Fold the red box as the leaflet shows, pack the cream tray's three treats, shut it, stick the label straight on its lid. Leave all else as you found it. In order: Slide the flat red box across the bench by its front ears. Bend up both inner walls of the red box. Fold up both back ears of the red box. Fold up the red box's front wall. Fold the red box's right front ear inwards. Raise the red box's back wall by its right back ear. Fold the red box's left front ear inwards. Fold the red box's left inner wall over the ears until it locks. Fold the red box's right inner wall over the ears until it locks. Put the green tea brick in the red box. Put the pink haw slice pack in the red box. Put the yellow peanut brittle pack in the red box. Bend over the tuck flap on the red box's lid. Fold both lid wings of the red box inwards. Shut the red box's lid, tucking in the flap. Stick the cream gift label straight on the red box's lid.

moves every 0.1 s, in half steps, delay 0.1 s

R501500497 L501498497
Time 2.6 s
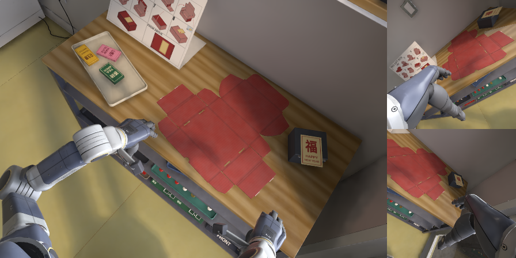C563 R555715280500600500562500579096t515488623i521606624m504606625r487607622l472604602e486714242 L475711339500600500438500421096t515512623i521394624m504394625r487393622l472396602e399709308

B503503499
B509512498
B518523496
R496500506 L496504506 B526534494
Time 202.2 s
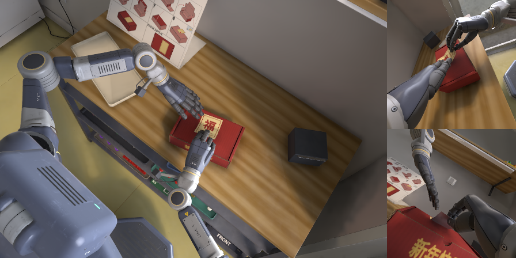C563 R525739364535547581518412544000t513544623i521552625m505553625r490543556l478542551e545740244 L496741390493600495405495531029t556396575i527357597m504347602r482355598l460377585e402689386

R506464513 L469490516
R509462513
R508458512i496485493 L500498497
R506458510
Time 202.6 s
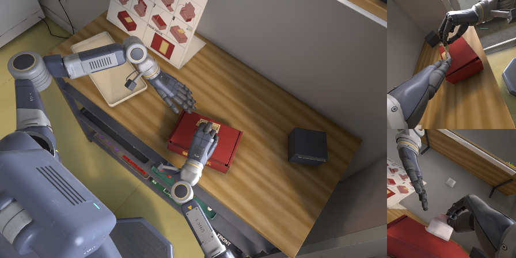C563 R527732368535547581518412544000t514543623i524551625m505553625r490543556l478542551e546739247 L490740394493600495405495531029t556396575i527357597m504347602r482355598l460377585e396688385

R503458510e514484522
R502460509e515482521
R503476503
R502492499
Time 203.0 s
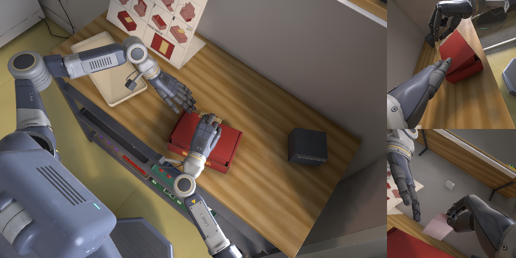C563 R527723370535547581517412544000t514544623i524552625m505553625r490543556l478542551e549736252 L490740393493600495405495531029t556396575i527357597m504347602r482355598l460377585e396688385

hold
hold
Rm499483489
hold
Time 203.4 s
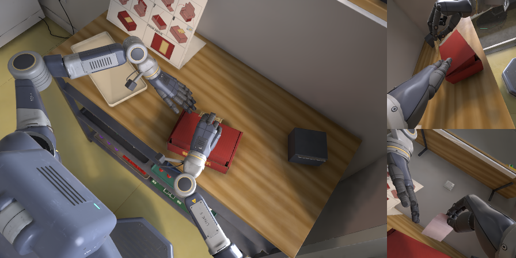C563 R527723370535547581518412543000t514544623i524552625m505553625r490543556l478542551e549736252 L491740393493600495405495531029t556396575i527357597m504347602r482355598l460377585e396688385

hold
R500500494 L500498497
hold
hold
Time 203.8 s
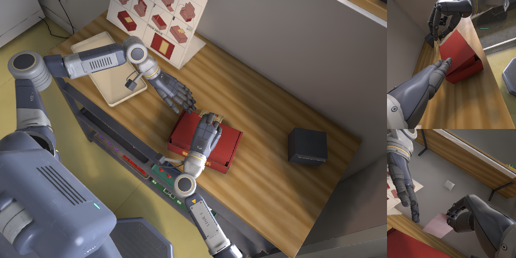C563 R528723370535547581518412543000t515544623i524552625m507553625r490543556l478542551e549736252 L491740393493600495405495531029t556396575i527357597m504347602r482355598l460377585e396688385

hold
L494502471
L489506444500498500500
L486506435e475498492
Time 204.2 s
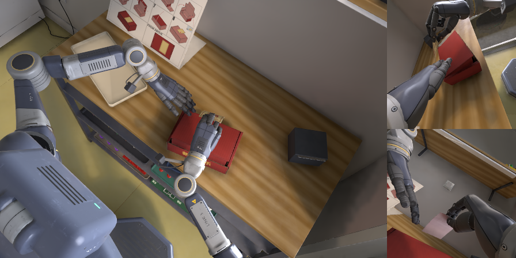C563 R528723370535547581518412543000t515544623i524552625m507553625r490543556l478542551e549736252 L490740389493600495405495531029t556396575i527357597m504347602r482355598l460377585e395688384

L486506438500498500500e482492494
Rm497482488 L487512445
L488520455500498500500
L491526474
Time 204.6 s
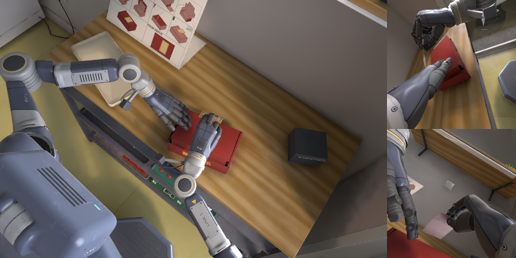C563 R528723370535547581518412543000t515544623i524552625m507553625r490543556l478542551e549737252 L487743377493600495405495529029t556396575i527357597m504347602r482355598l460377585e390688383

L492530488
R495506485501504502500 L492530497
R491512474501508504500 L490530498
R488512468502510506500t504526487 L492528499e497510497
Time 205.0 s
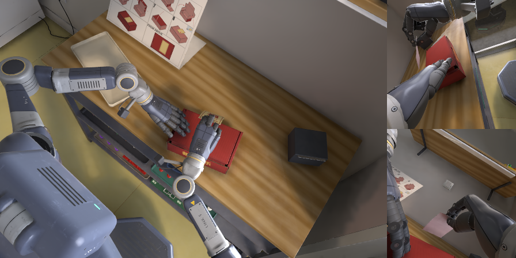C563 R527724368536547581519412543000t515544623i524552625m507553625r490543556l478542551e548737252 L485749375494600494404495529030t556396575i527357597m505345600r482355598l460377585e388691382

R490510469504508505500 L490524501e497508497
R494508481503504503500 L493516501m499503504e500502500
Lr500501501e504500502
hold
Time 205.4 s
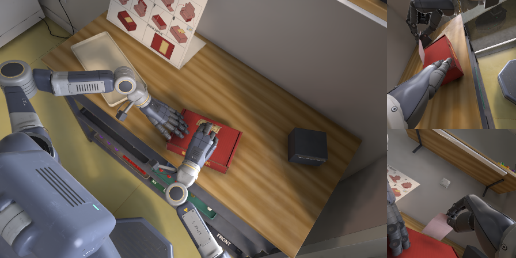C563 R525726363538546580524412540000t515543623i524552625m507553625r490543556l478542551e544741248 L484753375495600495404497529031t556396575i527357597m505343597r482353595l460377585e386694381

Lm499506507
Lr500503503
R499506498 Lm499507508r500503504
R498512501499500498500 Lm498508509r500504504
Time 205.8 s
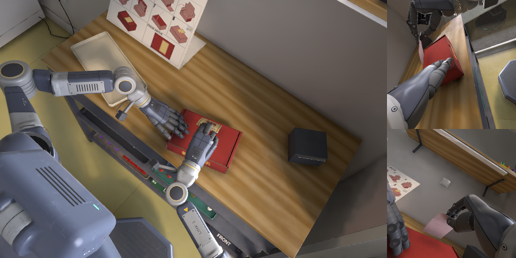C563 R526726363538547580524412540000t515543623i524552625m507553625r490543556l478542551e544741248 L484753375496600495404497529031t556396575i527357597m505343598r483354595l460377585e386694380

R498514501 Lm498509510
R497514500 Lr500504504
R495518491t505526487 Lm498509510
R493520482 Lm498509510r500504504
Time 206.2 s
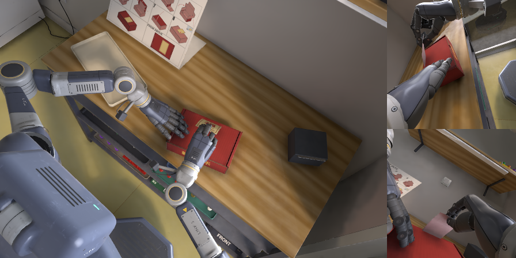C563 R525730364538547580523412541000t515543623i524552625m507553625r490543556l478542551e544741248 L485753375496600495404498529030t556396575i527357597m505344599r483355596l460377585e386694380

R492524478 Lm498510511r500504505
R490528477 Lm498510511
R490532479 Lm498511511r500503504
R491534484e502500490 Lm498511511
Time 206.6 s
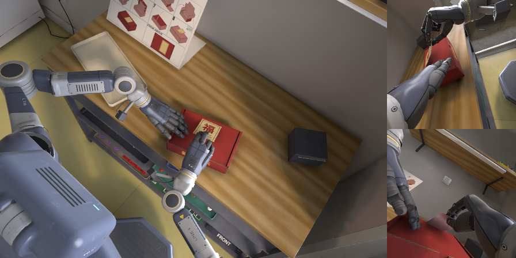C563 R523735359538547580523412541000t515543623i524552625m507553625r490543556l478542551e543742243 L485752375496600494404498529030t556396575i527357597m504345600r482355598l460377585e386694380

R494534487m498481487e505498493 Lm499511511
R497532490 Lm499511511
R498520494
Rm499483488 Lm498511512
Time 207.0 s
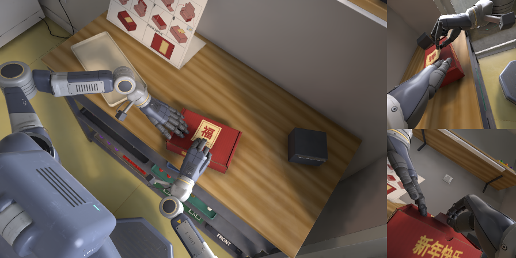C563 R522743357538547580523412541000t515543623i524552625m505553624r490543556l478542551e543742241 L485752375497600494404498529030t556396575i527357597m504346601r482356598l460377585e386694380

Lr500502502
hold
Lm498510511
Lm498510510
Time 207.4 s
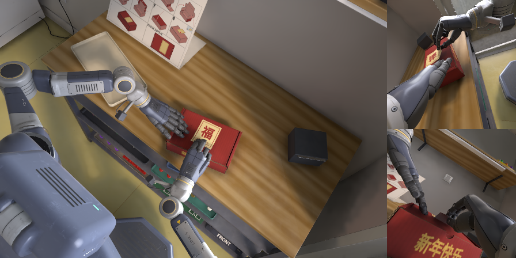C563 R522743357538547580523412541000t515543623i524552625m506553624r490543556l478542551e543742241 L485752375497600494404499529030t556396575i527357597m504346601r482356598l460377585e386694380

Lr500501501
Lm498511511
Lm499510510
Lm499511511
hold
Lm498512511
L498496501m498512512r500501501
L505474503
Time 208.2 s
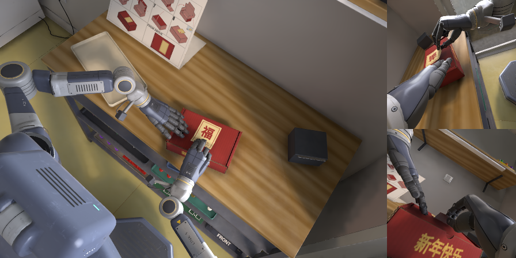C563 R522743357538547580523412541000t515543623i524552625m506553624r490543556l478542551e543742241 L485752375497600494404499529030t556396575i527357597m504346601r482356598l460377585e386694380

L520462511m499511510r500499500
L541464526m499508507r500499499
R500498497 L558474524m501495495r500499499e565480523
L564484513m501490491r500498498e568484521
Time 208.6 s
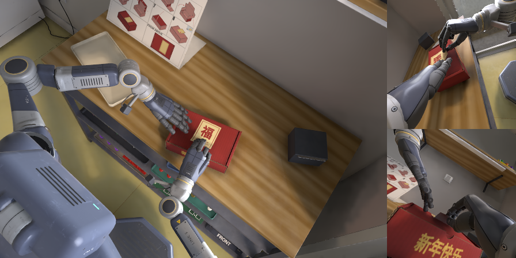C563 R522743357538547580523412541000t515543623i524552625m506553624r490543556l478542551e543742241 L489746378494600494404496529023t556396575i527357597m503358613r482355598l460377585e392691383

L562494499m501490491r500497497e564492516
L556504489m501494494
L539516485r500498497
L519526489r500499499
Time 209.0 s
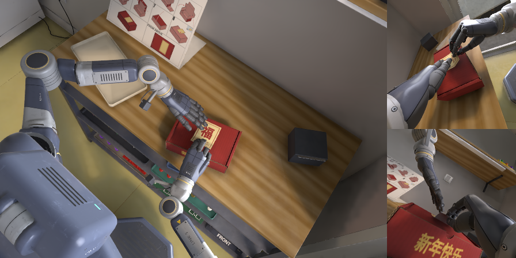C563 R522743357538547579523412541000t515543623i524552625m506553624r490543556l478542551e543743241 L503745379493600494404495529029t556396575i527357597m504348603r482355597l460377585e405689387

L503530495r500501500
R499500498 L494528500
L491528502r500501501
L489528502e495512497
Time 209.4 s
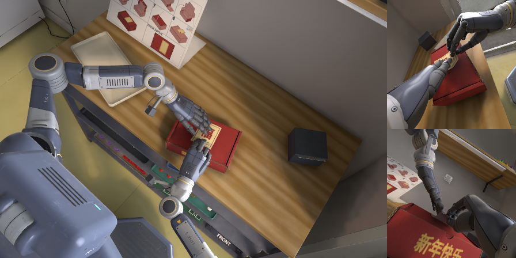C563 R522743357538547580523412541000t515543623i524552625m506553624r490543556l478542551e543743241 L505751378493600494404495529030t556396575i527357597m505345601r482355597l460377585e407693387

L489526502e499504498
L493520501m498504505r500503504e506502500
Le513498502
L494514500i499503504r499504505
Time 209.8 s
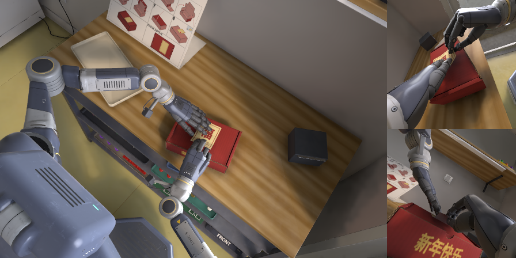C563 R522743357539547579523412541000t515543623i524552625m506553624r490543556l478542551e543742241 L504753379497600494404499529033t556396575i527354594m506341595r483351593l460377585e405695386

Lm497506508
Rt503514495i498492497m499490495 Li499504505m497507508r499505506
Rt499500500i500499500m500499500 Li499504504m497508509r499506507
Rt500499500i500502500m500502500 Lm497508510r499506507
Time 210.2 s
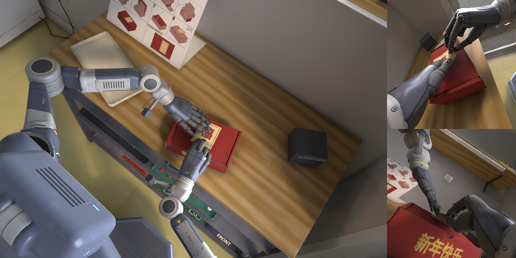C563 R522743357538547580523412541000t515543623i524552625m506553624r490543556l478542551e543742241 L504754379498600494404500529033t556396575i527355595m505342595r483352593l460377585e404695386

Rt500498500i500503500m500503500 Li499504504m497508510r499507508
Rt500497499i500504499m500504499 Li499504505m497509510r499508508
Rt500491500i500508500m500508500r500499502l500499501 Li499504505m497511512r499508509
Rt500489500i500508500r500500504l501498505 Lm497511513r500508509
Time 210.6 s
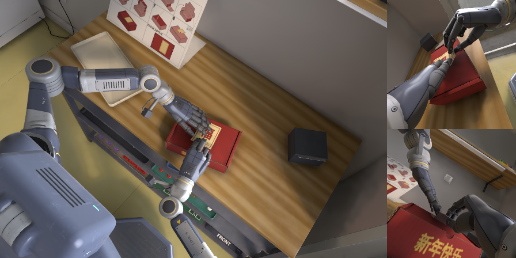C563 R522743357538547580523412541001t515540624i524555625m506556624r490543556l478542551e543742241 L504753379499600494404500529032t556396575i527356596m505343597r482353595l460377585e404695386

Rt500489500m500505501r500498506l500499503 Lm497513514r500508509
Rt500492500r500499503l501498505 Lm497512513
Rr500497504l501499504 Lm497512513r500508508
R498498494r500498503 Lm497513513r500508508
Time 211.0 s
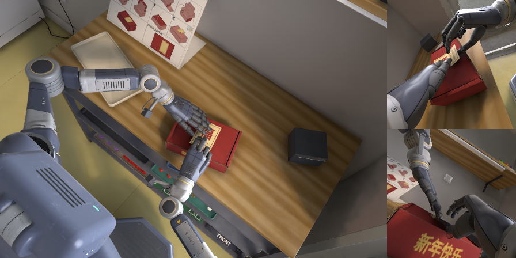C563 R522743357538547580523412541020t515527624i524563625m506563625r490541561l478540555e543742241 L505753378499600494404501529030t556396575i526357598m505344599r482354597l460377585e404695386

R493498482r500499503 Li500502502m497514514
R489498475t500500501r500500502l500500502
R488498471t499501501 Li499501501m495514514
R484498466r500501501 Li499500500
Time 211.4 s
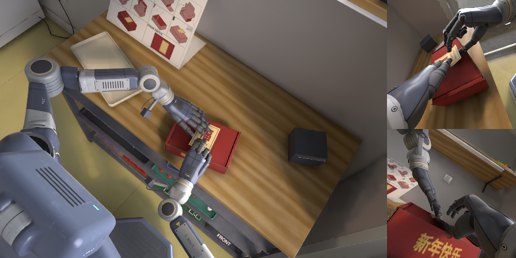C563 R521743354539547580523412540021t516527624i524563625m506563625r490540565l479539559e543742240 L504753378500600494405502530029t556396575i527359599m507345600r485356598l460377585e404696386

R482500457t498501500 Li499499499
R473506444t498501499 Lm492514514r495506506
R466514429t497501499 Li500499498m486514514r490506506
R475514437 Li500499498m490515514
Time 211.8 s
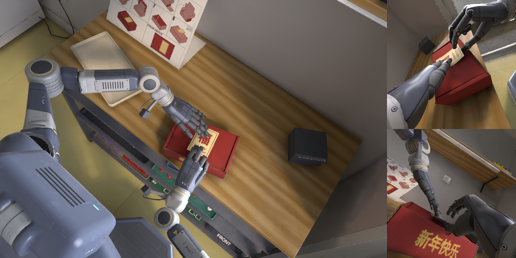C563 R518744347539546580523411540018t516530625i524563625m506563625r490540566l479539560e545740236 L504753378500600494405502532029t556396575i526358599m510346601r487356599l460377585e404696386

R491508471t500501500 Lm491515513r495506506
Lr498505505
Lm494515513
Lm495515514r499504504
